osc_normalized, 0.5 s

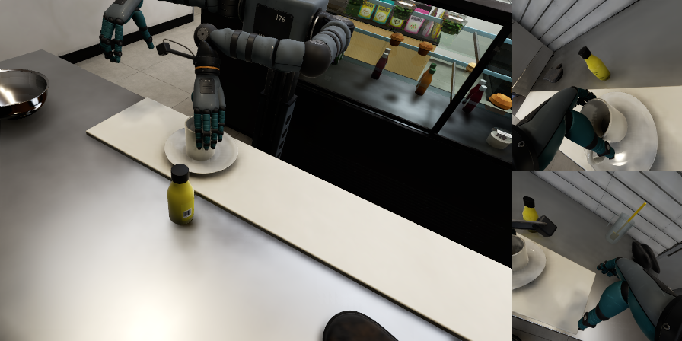R 448 -241 209, 0 14 -99, 100 -5 -1, 96, tips 15 -13 123, 21 106 124, 4 106 125, -13 107 122, -28 104 102. L 494 12 99, 0 0 -100, -79 -62 0, 96, tips 15 12 123, 21 -106 124, 4 -106 125, -13 -107 122, -28 -105 102. Camera 1007 371 575, -68 -25 -69, -47 87 15

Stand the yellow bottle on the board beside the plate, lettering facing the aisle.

[-0.002, 0.000, 0.001, 0.000, 0.000, 0.000, -1.00, 0.000, 0.000, 0.000, 0.000, 0.000, 0.000, 0.000, 0.000, 0.000, 0.000, 0.000, 0.000, 0.000, 0.000, 0.000, 0.237, 0.100, 0.461, -0.061, -0.036, -0.066, -0.39, 0.003, -0.111, 0.006, 0.000, 0.109, 0.009, 0.000, 0.124, 0.000, 0.000, 0.125, 0.000, 0.005, 0.098, 0.044]
